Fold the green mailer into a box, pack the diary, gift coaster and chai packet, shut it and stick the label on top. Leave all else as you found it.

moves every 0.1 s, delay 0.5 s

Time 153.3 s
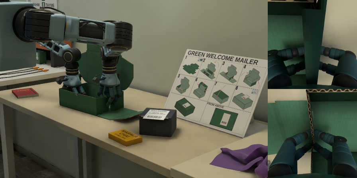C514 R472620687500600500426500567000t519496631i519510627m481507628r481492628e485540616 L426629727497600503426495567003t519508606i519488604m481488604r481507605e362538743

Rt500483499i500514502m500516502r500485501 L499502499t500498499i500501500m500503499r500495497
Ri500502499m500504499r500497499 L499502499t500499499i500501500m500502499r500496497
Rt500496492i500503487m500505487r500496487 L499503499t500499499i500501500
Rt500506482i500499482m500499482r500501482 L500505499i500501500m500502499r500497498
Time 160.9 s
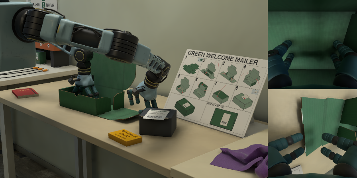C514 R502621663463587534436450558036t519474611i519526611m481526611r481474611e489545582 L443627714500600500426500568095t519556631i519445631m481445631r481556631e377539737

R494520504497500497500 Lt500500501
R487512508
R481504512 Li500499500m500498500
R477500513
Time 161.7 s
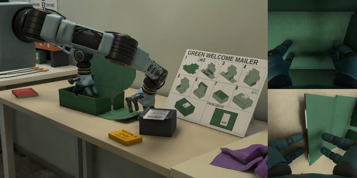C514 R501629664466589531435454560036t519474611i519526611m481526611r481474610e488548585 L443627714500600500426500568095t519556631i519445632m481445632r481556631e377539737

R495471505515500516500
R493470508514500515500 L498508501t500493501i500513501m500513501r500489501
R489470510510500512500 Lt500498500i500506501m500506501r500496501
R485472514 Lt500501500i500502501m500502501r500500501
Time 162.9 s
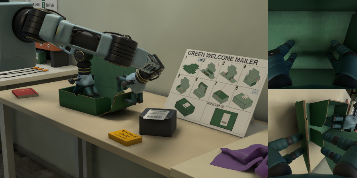C514 R487608674446567550451426546036t519474610i519526611m481526611r481474611e488548580 L443626714500600500426500568083t519550632i519451632m481451632r481547632e377539737

R474490523 Li500495500
R473494522 Lr500507500
R471498521 Li500495500m500499500
R471502520e500501516
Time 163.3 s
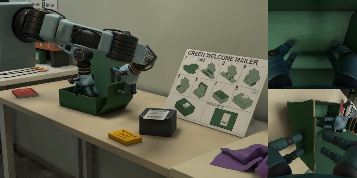C514 R480600680446567550451426546036t519474610i519526611m481526611r481474611e489545582 L443626714500600501426500568087t519553632i519450632m481450632r481547632e377539737

R472506520e499503518 Lt500501500i500493499m500498500r500509499
R474511520t500499501e498505520 Li500492499r500511499
R485506513e499502512 Li500491499r500512499
R502496498 Li500490499r500510499
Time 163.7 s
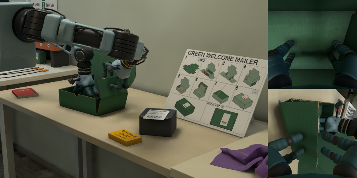C514 R470597689445567550451426546036t519474610i519526611m481526611r481474611e490545588 L443627714500600500427500568088t519554631i519450632m481447631r481548632e377539737

R519487483 Lt500501500i500490499r500508499
R529486474 Li500490499
R532490470 Li500492499r500502499
R533494469 Li500496499
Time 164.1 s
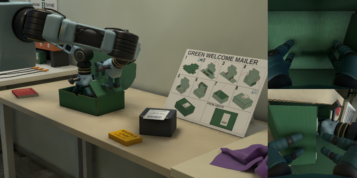C514 R462598695445567550451426546036t519474610i519526611m481526611r481474610e489546593 L443627714500600500427500568089t519555631i519450631m481445631r481551631e377539737

R534497469 Li500499499m500499500r500498500
R534500469499500499500e499494480 Li500501500r500496501
R533505470498500498500t500501499 Li500504501r500495501
R532512472496500496500 Li500505501
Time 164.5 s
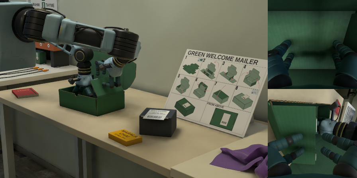C514 R465596692446567550451426546036t519474611i519526611m481526611r481474610e490544589 L443627714500600500426500568098t518555631i519442631m481445631r481560631e377539737

R524514478496500495500 Li500505501m500498500
R514510487 Li500505500r500497500
R505504495498500498500 Li500504501
Li500504501
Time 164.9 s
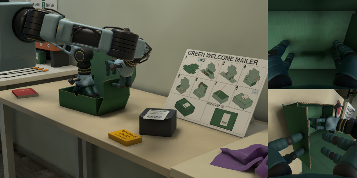C514 R477594681446567550451426546037t519473611i519526611m481526611r481474610e489543580 L443627714500600500426500568101t518556631i519439630m481445631r481560630e377539737

Lr500498501
hold
R505500497501500501500
R516501491503500503500 Li500504501
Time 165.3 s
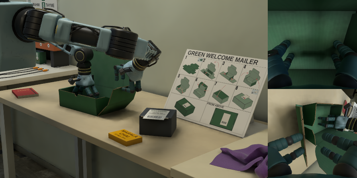C514 R486598672449572548447430548036t519474610i519526611m481526611r481474610e489542576 L443627714500600500426500568097t518556631i519443631m481445631r481556631e377539737

R526504485504500504500 Lm500497501
R531508483504500504500 Lt501500501
R528515485
R522523488 Lm500497500
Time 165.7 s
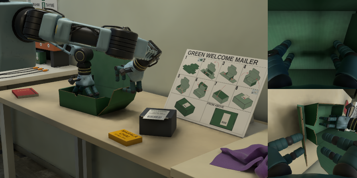C514 R486598672449572547447431549036t519474610i519526611m481526611r481474610e489542576 L443627714500600500426500568096t518556631i519444631m481445631r481556631e377539737

R512530494
R500533501500500500500e499511511
R489531507e499510510 Lm500497499r500499500
R483524511
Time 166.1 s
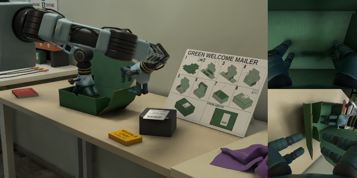C514 R494599668446568550450427546036t519474610i519526611m481526611r481474610e488543575 L443627714501600500426500568095t518556631i519444631m481445632r481555631e377539737

R479515513
R477506514 Lt500500499i500501500m500497499
R475498514
R475493514499500499500 Lr500500499
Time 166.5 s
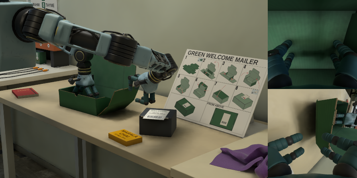C514 R499608665445567550451425545036t519474610i519526611m481526611r481474610e488547578 L443627714500600500427500568094t519556632i519445631m481445632r481555631e377539737

R476489515498500498500 Li500501501
R477488516497500497500
R478487517495500495500 Lr500500501
R478488518494500493500e505487512 Li500500501m500500499
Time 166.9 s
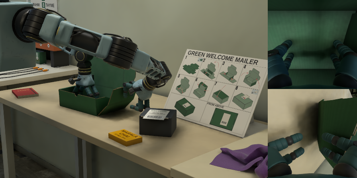C514 R493615669445567550451426545036t519474610i519526611m481526611r481474610e487550580 L443627714500600500427500568094t519556631i519445631m481444631r481555631e377539737

R478491520493500491500 Lt500499501m500501500
R478495521492500491500 Lr500500501
R477498521491500491500 Lm500501501
R477501521491500491500 Lm500501501
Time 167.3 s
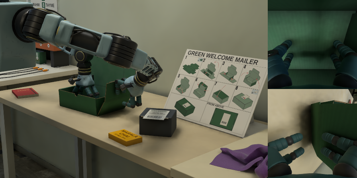C514 R485612674447569549449428547036t519474610i519526611m481526611r481474610e488549580 L443627714500600500426500568095t519556631i519445631m481443631r481555630e377539737

R481505517493500492500 Lr500501500
R488511511495500494500 Li500499501m500501500
R492516506i500502501
R492518506500500500500 Lm500502500
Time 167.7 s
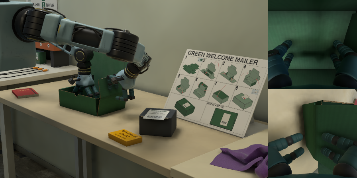C514 R477609681454578542443438553036t519474610i519526610m481526610r481474610e490544587 L443627714500600500426500568094t519556631i519445631m481443630r481555631e377539737

R493516506501500502500m500502502 Lm500501500
Ri500503502
R497505502 Li500498500r500502500
Ri500501501 Lt499500500
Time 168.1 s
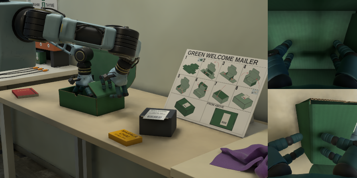C514 R472611686461585536438447557034t519474610i519524609m481525609r481474610e490543593 L443627714500600500426500568094t519556631i519445631m481443631r481555631e377539737

R499502500500500500500
Li500498499
R499504500498500498500
R498508502495500495500i500500499m500501501
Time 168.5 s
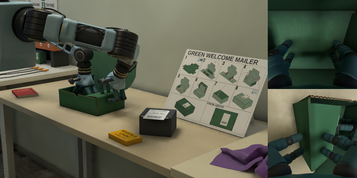C514 R470615688460584537438446557036t519474610i519526610m481526610r481474610e489546595 L443627714500600500426500568094t519555631i519445632m481444631r481555631e377539737

R497511502492500491500e500492519
R497513502489500488500 Li500497500r500502499
R498513501488500487500 Lt500499500
R498513501487500486500i500501501
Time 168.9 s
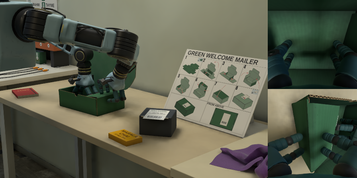C514 R470615688460584537438446557037t519474610i519527611m481526611r481474610e489546595 L443627714500600500426500568094t518556631i519445632m481444631r481555631e377539737

R499513501487500486500
R500514501487500486500
R500514500487500486500m500500499 Lt501500500
R500513500487500486500m500499499
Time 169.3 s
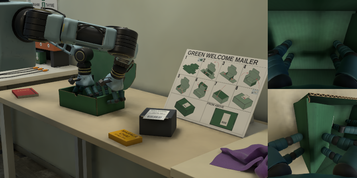C514 R469618688467589531434455561035t519474610i519526610m481527611r481474610e489544600 L443627714500600500426500568094t518556631i519445631m481444631r481555631e377539737

R502512498490500488500
R506510495493500491500 Lm500501501r500500501
R507508493 Lt501501500
R505505494 Lr500499501
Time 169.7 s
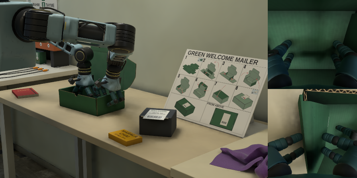C514 R469623688482597516429476566036t519474610i519526610m481527611r481474610e488541609 L443627714500600500426500568095t518555631i519444631m481444631r481557631e377539737

hold
Lm500502500
hold
Lr500498500
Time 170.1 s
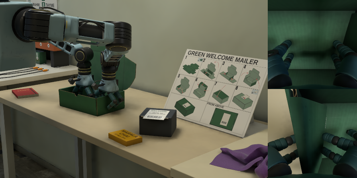C514 R470627688496600504427494568036t519474610i519526611m481526610r481474610e485541617 L443627715500600500427500568095t518555631i519444631m481444631r481557631e377539737

Rt500504499r500504499
Lt500501501i500499500m500502501
Lr500498500
Rt500506499r500505499 Lr500498500
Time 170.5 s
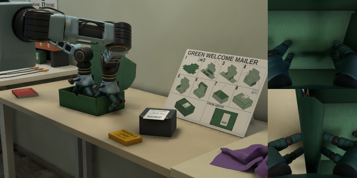C514 R471628686498600503427496568036t519474610i519526611m481526610r481474610e485541616 L443627715500600500427500568095t519555631i519444631m481444631r481557631e377539737

Rr500506500
Rt500505500
Rt500505500r500505500 Lr500500501
Rt500505500r500505500 Lr500501500
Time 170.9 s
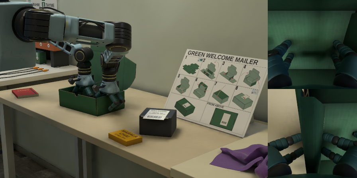C514 R471628686498600503427497568034t519477610i519526611m481526610r481476610e485541616 L443627715500600500427500568095t519555631i519444631m481444631r481557631e377539737

Rt500505500r500505500 Lt500500499
Rt500499500r500505500
Rt500501499i500499499m500499499r500501499
Rt500505496i500490495m500490495r500507494
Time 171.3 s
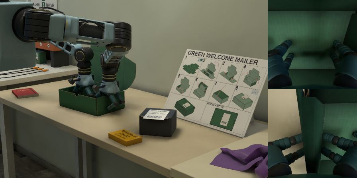C514 R471628686498600503427497568028t519482609i519526611m481526610r481482609e485541616 L443627714500600500426500568095t519556632i519444631m481444631r481555631e377539737

Rt500511492i500482490m500482490r500514488 Li500499500
Rt500513490i500478486m500478486r500518484
Ri500481488m500481488
Rt500510492i500486491m500485490r500515487
